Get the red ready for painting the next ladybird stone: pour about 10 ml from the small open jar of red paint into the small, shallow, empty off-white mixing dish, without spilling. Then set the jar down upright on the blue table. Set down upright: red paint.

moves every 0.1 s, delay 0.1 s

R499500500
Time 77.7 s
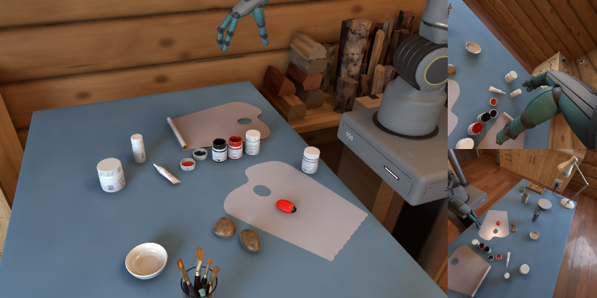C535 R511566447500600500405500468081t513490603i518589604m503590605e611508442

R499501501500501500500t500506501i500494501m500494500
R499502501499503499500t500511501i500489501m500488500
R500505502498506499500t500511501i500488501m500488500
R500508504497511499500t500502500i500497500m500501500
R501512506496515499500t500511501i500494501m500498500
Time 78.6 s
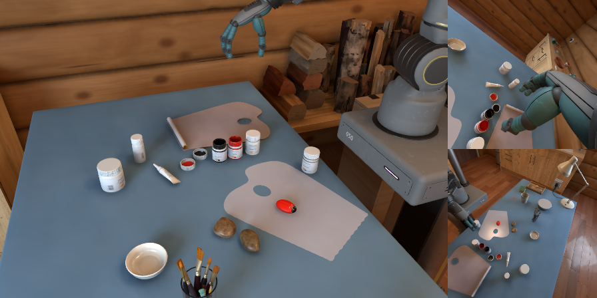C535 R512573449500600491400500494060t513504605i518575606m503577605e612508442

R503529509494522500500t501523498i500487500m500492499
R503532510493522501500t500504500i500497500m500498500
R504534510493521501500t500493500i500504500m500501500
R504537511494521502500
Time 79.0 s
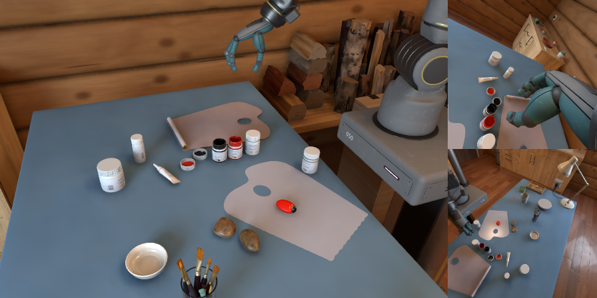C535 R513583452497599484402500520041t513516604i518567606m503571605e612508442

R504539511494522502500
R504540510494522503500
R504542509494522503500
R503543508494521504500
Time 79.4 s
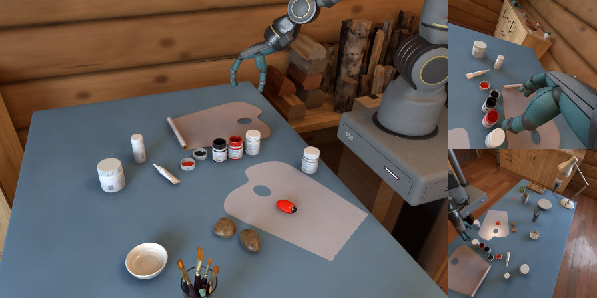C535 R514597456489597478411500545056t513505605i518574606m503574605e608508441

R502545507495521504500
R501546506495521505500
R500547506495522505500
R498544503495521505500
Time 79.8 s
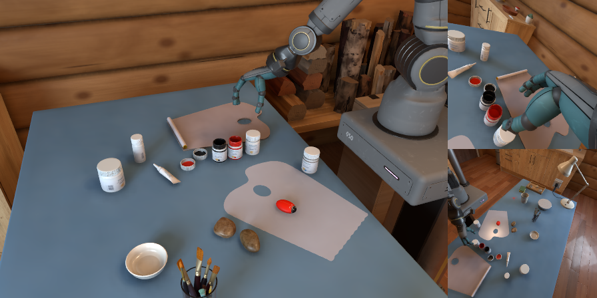C535 R515612458478594475425500566057t513505605i518574606m503574605e597509442

R497539500496519504500
R496530498497514504500
R497520498498510503500
R498511499499506502500
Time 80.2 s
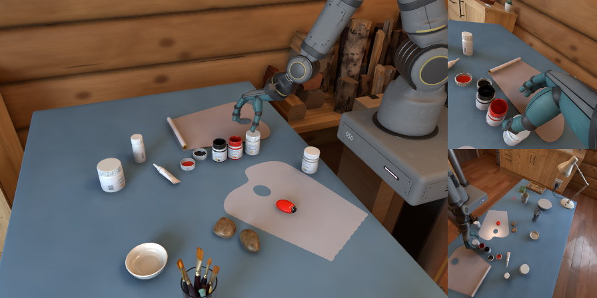C535 R513625458469592476440500580057t513505605i518574606m503574605e583513441

hold
hold
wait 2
R499500500
R498504500
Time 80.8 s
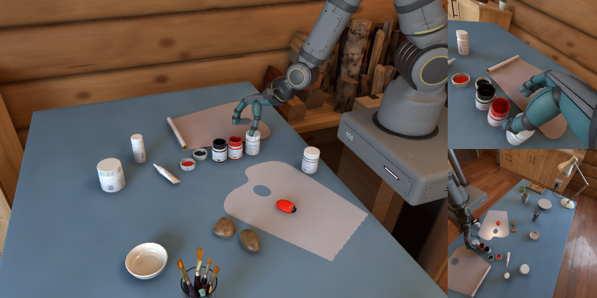C535 R513627458466591477443500582057t513505605i518574606m503574605e580515441

R496509499
R493518497
R491525494
R489531493
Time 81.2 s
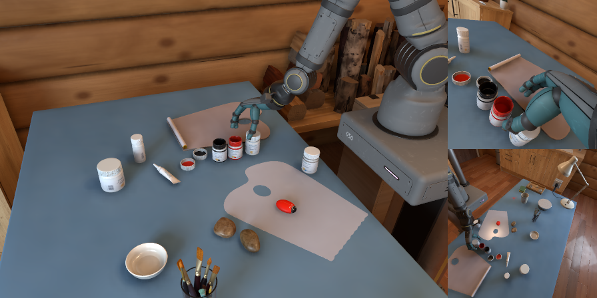C535 R511630457467591477443500582057t513505605i518574606m503574605e577517441

R488531493t500502500i500499500m500497500
R490526494t500504500i500497500m500495500
R494518495m500495500
R497509498t500503500i500497500m500495500
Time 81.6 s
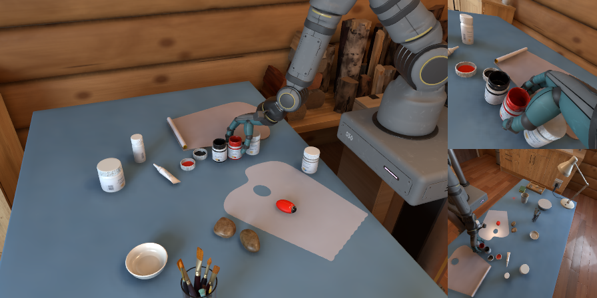C535 R508640455467591477443500582052t513507605i518572606m503571605e566524441

R499504499t500503500i500496500m500495500
Rt500503500m500495500
Rt500504500i500496500m500495500
Rt500504500i500495500m500495500
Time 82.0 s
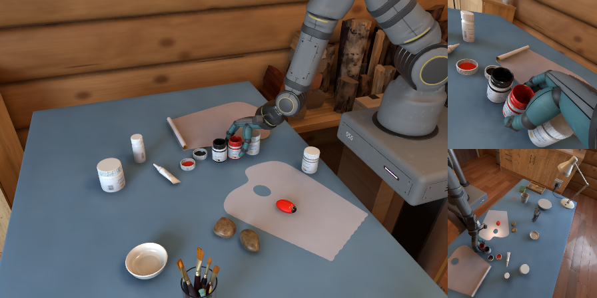C535 R507642454467591477443500582044t513510605i518568606m503565605e564526441

Rt500504500i500495500m500495500
Rt500504500i500494500m500495500
Rt500504500i500493500m500495500
Rt499500500i500493500m500500499
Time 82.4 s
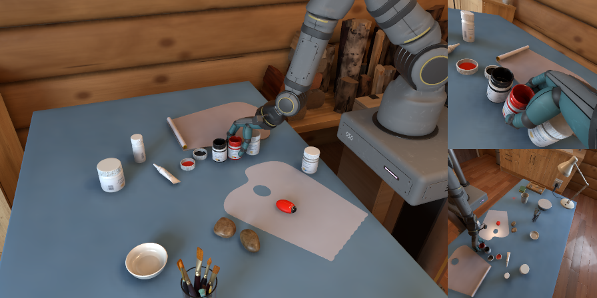C535 R507642454467591477443500582035t513514605i518562606m503560606e564526441

Ri500493500m500501500
Rt500507499i500496499m500498499
R500499500t501515497i500493498m500495499
R500496500t501513498i500495498
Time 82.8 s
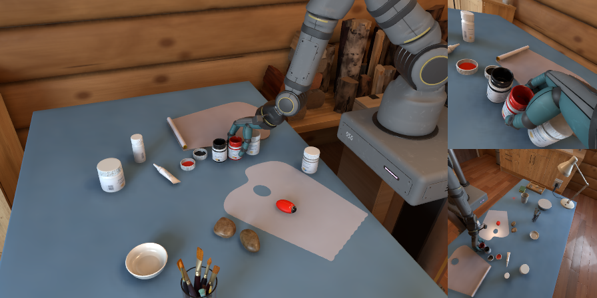C535 R507642454467591477443500582033t513513605i518559606m503559605e564526441

R500491501t501510498m500497499
R501483501t501511498i499493498m500496499
R502474501t501512498i499492498
R501463501
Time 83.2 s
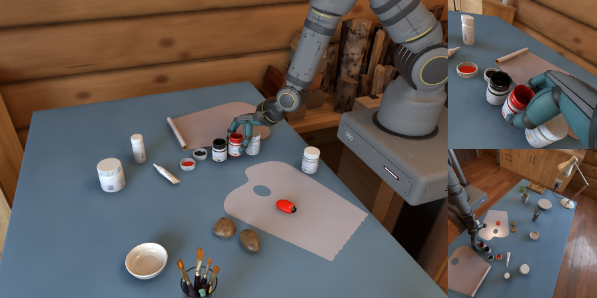C535 R508638454467591477443500582032t513515604i518559605m503559605e566524441

R500457500
R500457500
R500463500
R499473500
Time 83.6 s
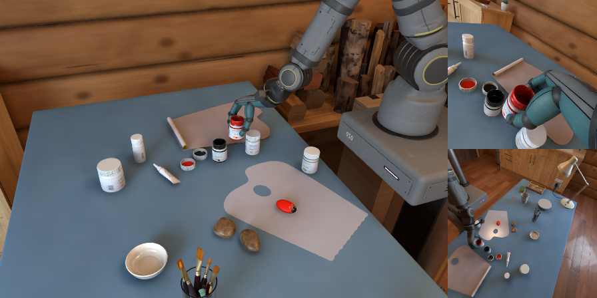C535 R508624455466591477443500582032t513515604i517559605m503559605e578516439

R499482499
R499490499
hold
hold
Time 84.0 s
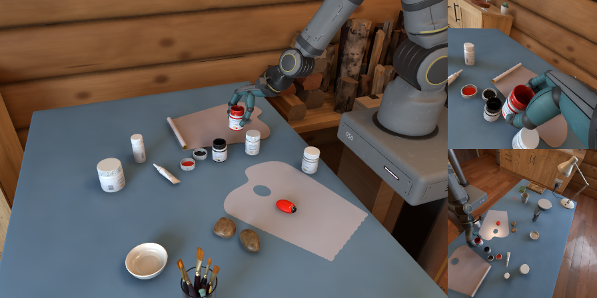C535 R508618454467591477443500582032t513515604i517559605m503559605e585513437

hold
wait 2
R497500496500499500500
R494500490500497500500
R488500478500493500500
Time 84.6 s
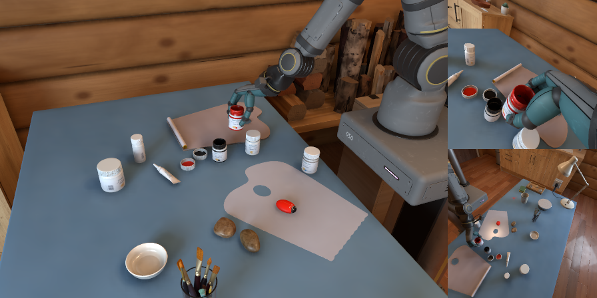C535 R507618454467591477443500582032t513515604i517559605m503559605e585513437

R482500468500489500500
R475500456500484500500
R471500449500481500500
R469500445500479500500t502514498i500491498m500495499
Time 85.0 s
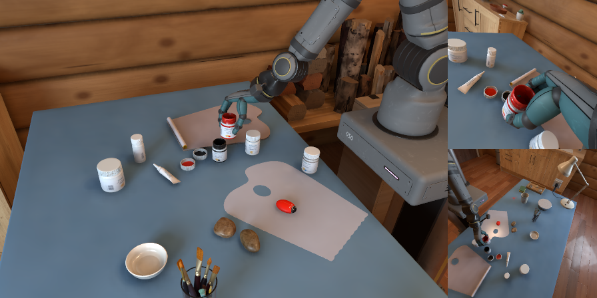C535 R501618442470591473432500573032t513515604i517559605m503559605e583514435

R468499443500479500500t502516497i500490497
R468499442499479500500t502517496i500489497m501494498
R468499442499479500500
R468499442499478500500
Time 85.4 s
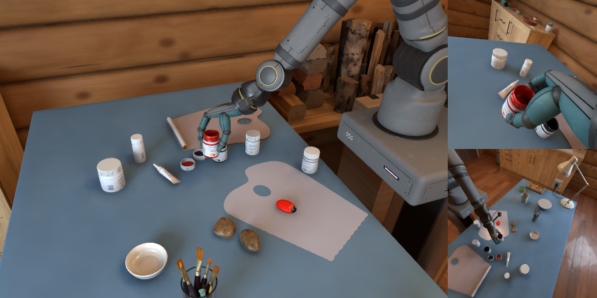C535 R491619422478592466416500554031t513515604i518559605m503558605e577517431

R467500442500478500500
R467504442500478501500
R468509444500478501500
R470515447501478500500
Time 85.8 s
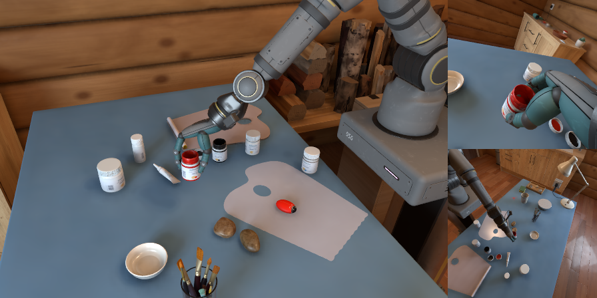C535 R480619402488592462405500530031t514515604i518559605m504558605e569524427

R472518452503478500500
R475519457507479500500
R477517464510481501500
R480514470513483502500
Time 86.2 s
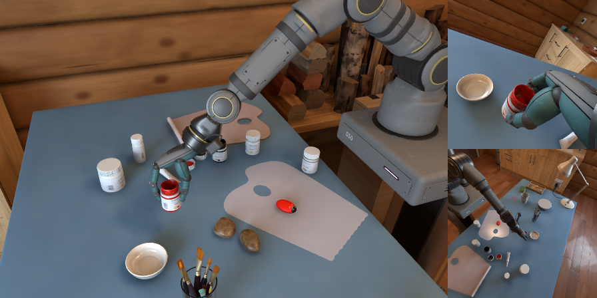C535 R471626385498594465400500505031t514515604i518559605m504558605e559535423

R482511475515484503500
R484508478516485504500
R486507480516485505500
R487505481516485506500
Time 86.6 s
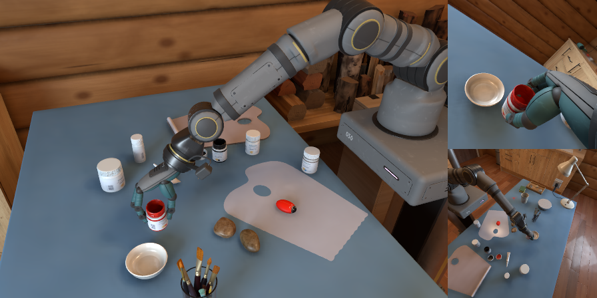C535 R465630377501598482401498485031t514515604i518559605m504558605e556546413

R488504482516485506500
R488503483516486507500t500518496i499488497
R489502485516486507500
R490501486516486508500
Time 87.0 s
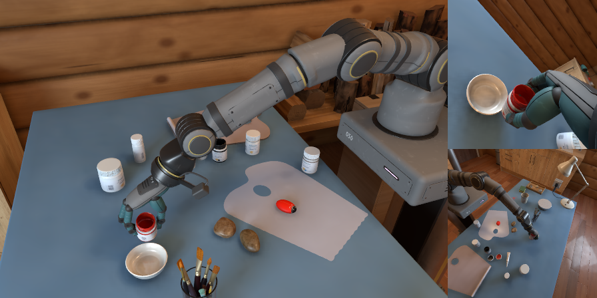C535 R461632371495600501406496468031t513515604i518559605m504558605e556556407

R492501488516486509500
R493501489515487510500
R494501491515487510500
R495500494515487511500
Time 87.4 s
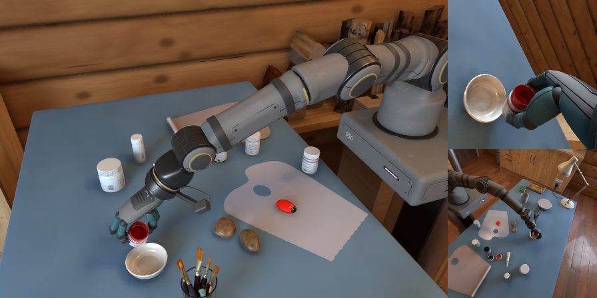C535 R458632367483597518413494452031t513515604i518559605m504559605e556563404

R496501496514487511500
R498500497513488511500
R499501499511490510500
R500500499508493508500
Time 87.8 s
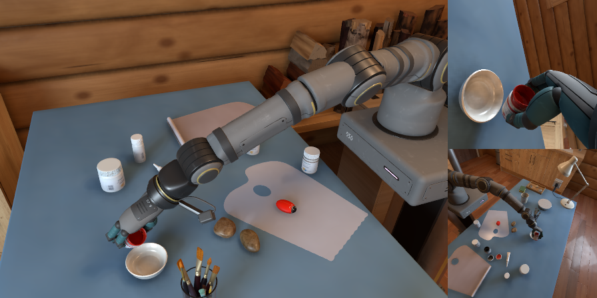C535 R456632366467590530422492438031t513515604i518559605m504559605e558565401

R500500500505496505500
hold
R500500501501499501500
hold
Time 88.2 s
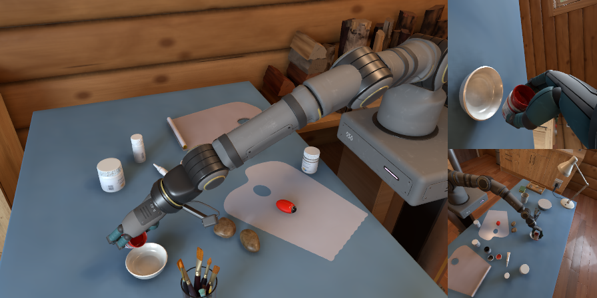C535 R456632366460585534426492434031t513515604i518559605m504559605e559565398

hold
hold
hold
hold
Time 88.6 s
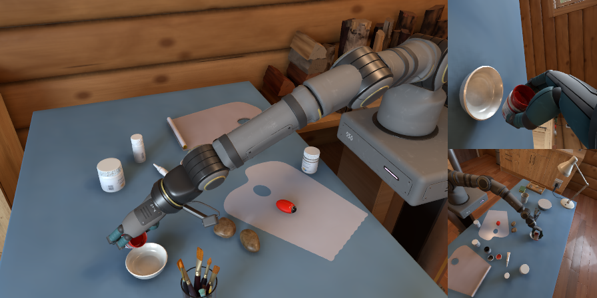C535 R456632366460585534426492433031t513515604i518559605m504559605e560565398

R500499501
hold
hold
hold
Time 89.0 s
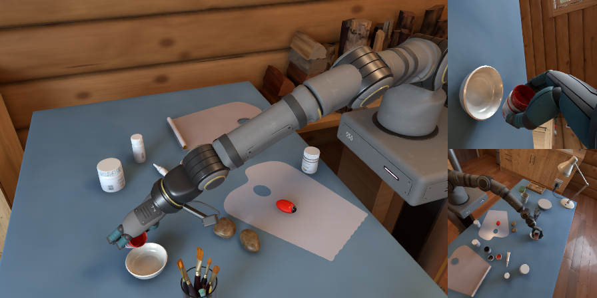C535 R456632366460585534426492433031t513515604i518559605m504559605e560565398

R500499501
hold
hold
hold
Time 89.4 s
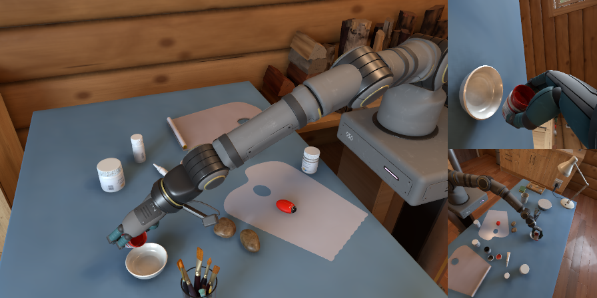C535 R456632366460585534426492433031t513515604i518559605m504559605e560565398

hold
hold
hold
hold
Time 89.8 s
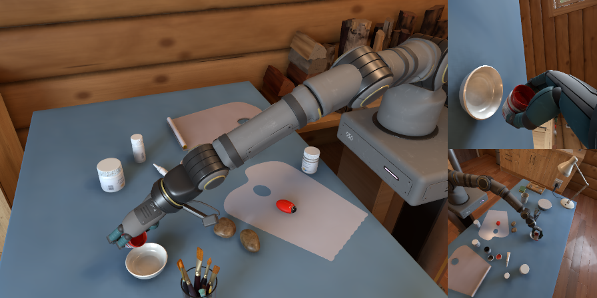C535 R456632366460585534426492433031t513515604i518559605m504559605e560565398

hold
hold
hold
hold
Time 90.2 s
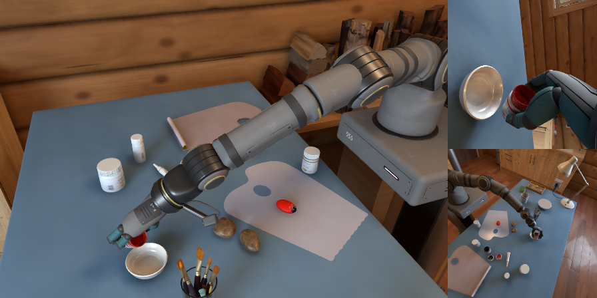C535 R456632366460585534426492433031t513515604i518559605m504559605e560565398

hold
hold
hold
hold
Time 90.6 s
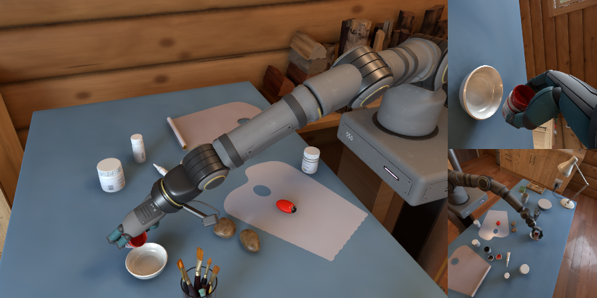C535 R456632366460585534426492433031t513515604i518559605m504559605e560565398

hold
hold
hold
hold
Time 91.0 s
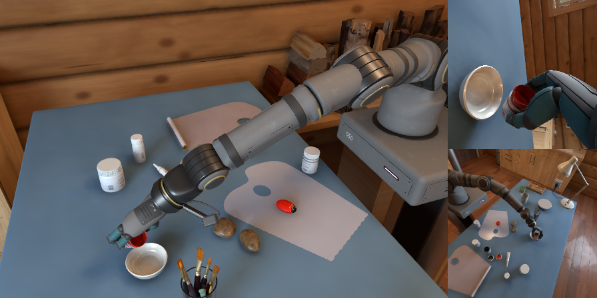C535 R456632366460585534426492433031t513515604i518559605m504559605e560565398

hold
hold
hold
R499500501501499501500
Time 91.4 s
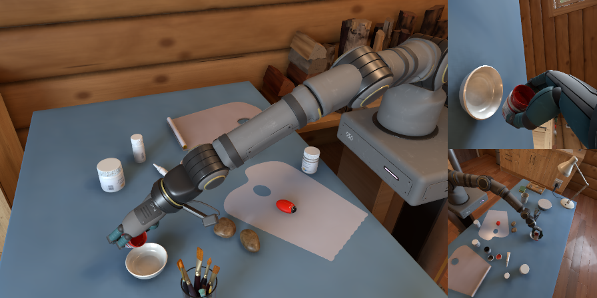C535 R456632366460585534426492433031t513515604i518559605m504559605e560565398

R499500501503498503500
R500502502505497505500
R500504503507496508500
R500506502509494510500
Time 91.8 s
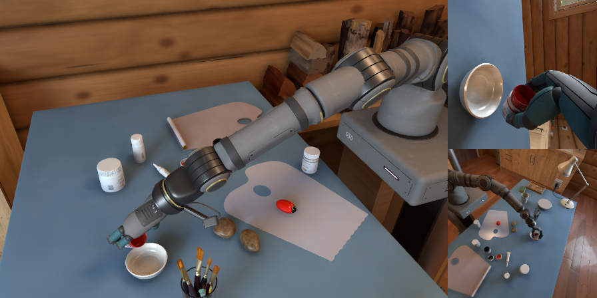C535 R455633366456582536428491431031t513515604i518559605m504559605e560565397

R500506500510493511500
R500505499510493512500
R500504498510493512500
R500503498509493512500
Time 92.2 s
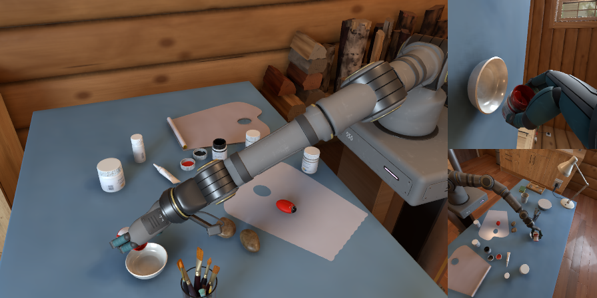C535 R455635367443571541435491425031t513515604i518559605m504559605e564569392

R501501498508494512500
R501500498506495510500
R501500499505496507500
R500499500
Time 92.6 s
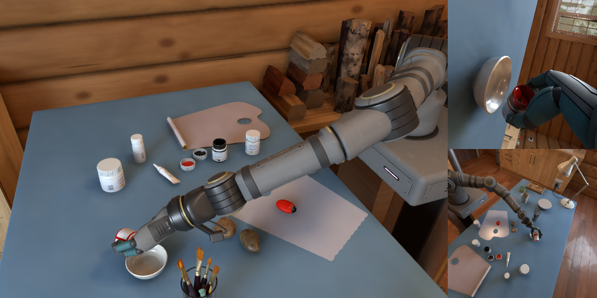C535 R455635366431559542442490419031t513515604i518559605m504559605e570576387

hold
hold
R500500501
hold
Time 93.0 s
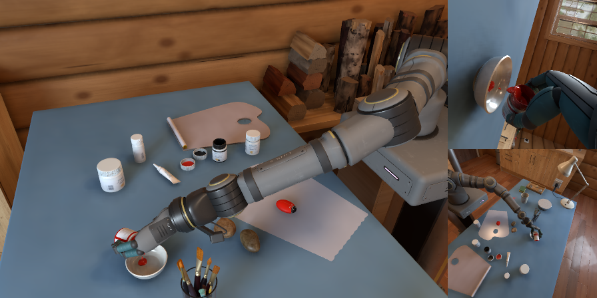C535 R455635366430557542443490418031t513515604i518559605m504559605e571578386

hold
hold
hold
hold
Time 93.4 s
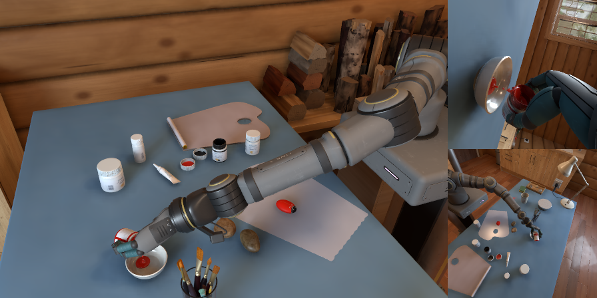C535 R455635366430557542443490418031t513515604i518559605m504559605e571578386

hold
hold
hold
hold
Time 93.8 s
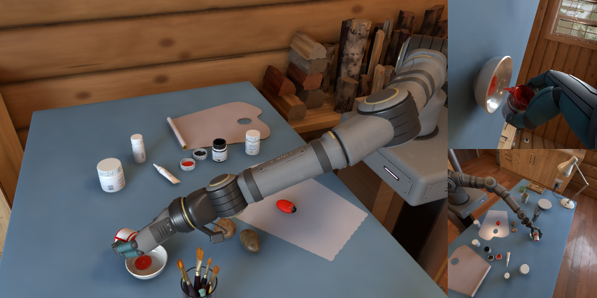C535 R455635366430557542443490418031t513515604i518559605m504559605e571578386

hold
hold
hold
hold
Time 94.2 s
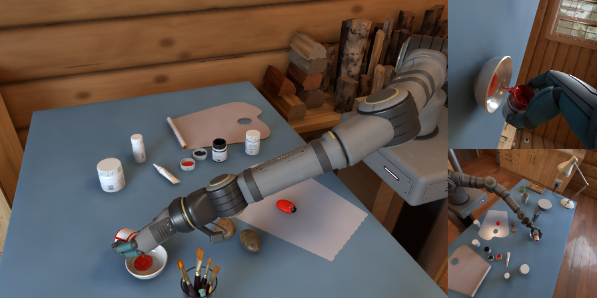C535 R455635366430557542443490418031t513515604i518559605m504559605e571578386

hold
hold
hold
hold
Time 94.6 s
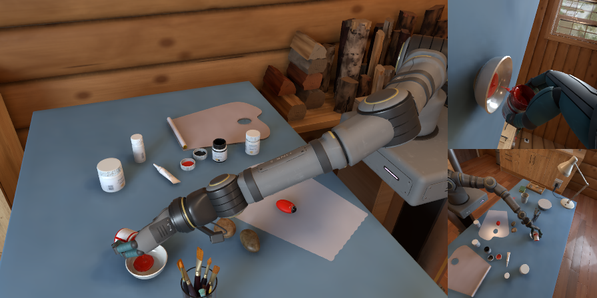C535 R455635366430557542443490418031t513515604i518559605m504559605e571578386

hold
hold
hold
hold
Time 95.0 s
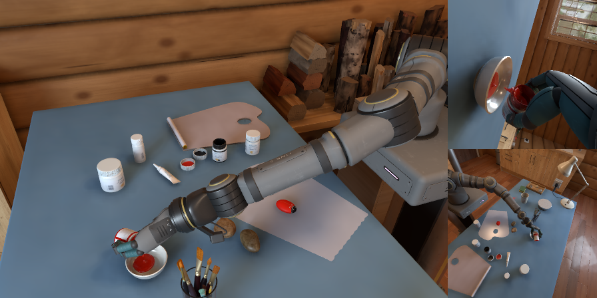C535 R455635366430557542443490418031t513515604i518559605m504559605e571578386

hold
hold
hold
hold
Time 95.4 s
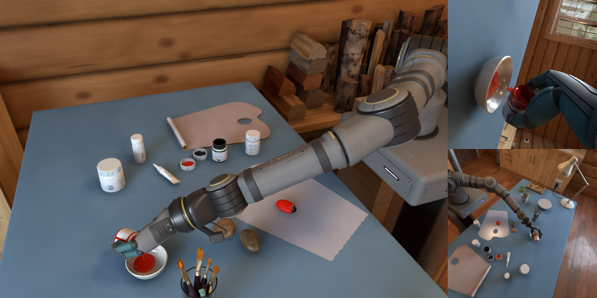C535 R455635366430557542443490418031t513515604i518559605m504559605e571578386

hold
hold
hold
hold
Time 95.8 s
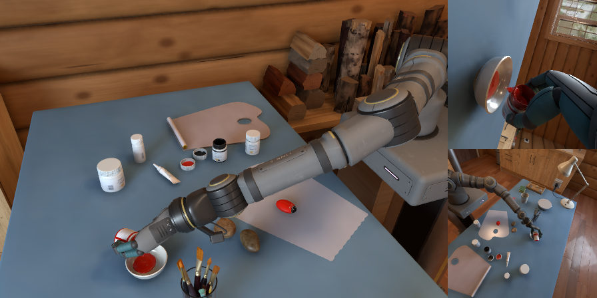C535 R455635366430557542443490418031t513515604i518559605m504559605e571578386

hold
hold
hold
hold
